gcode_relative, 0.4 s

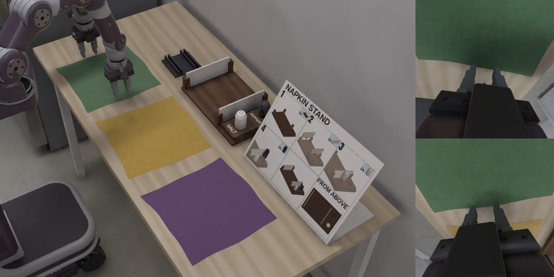R 441 -75 34, -1 -4 -100, 100 2 -1, 39. L 432 206 37, -2 4 -100, -100 -1 2, 39. Base. Camera -115 -1573 1404, 37 59 -72, 85 -53 0

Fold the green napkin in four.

T1 G91 G1 X0.0 Y-0.7 Z-10.6
T2 G91 G1 X0.9 Y-0.3 Z-10.9
